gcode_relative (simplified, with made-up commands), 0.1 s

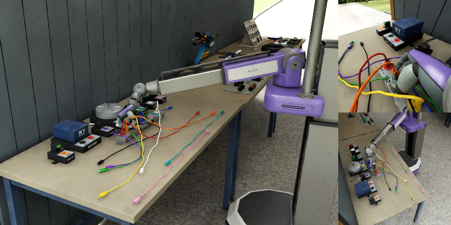R 799 411 43, -39 49 -78, 87 47 -15, 0, tips 21 36 106, 19 58 103, 7 33 70, -7 29 63, -17 31 56. Base. Camera 108 1967 805, 27 -89 -37, -96 -29 1

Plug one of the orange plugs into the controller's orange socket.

G91 G1 X-0.7 Y0.2 Z-3.6
M100 (thumb) 0.0 -2.2 2.6
M100 (index) -0.4 2.3 3.2
M100 (middle) 0.0 -0.2 2.4
M100 (ring) -0.7 -0.1 1.9
M100 (little) -0.7 0.0 1.2
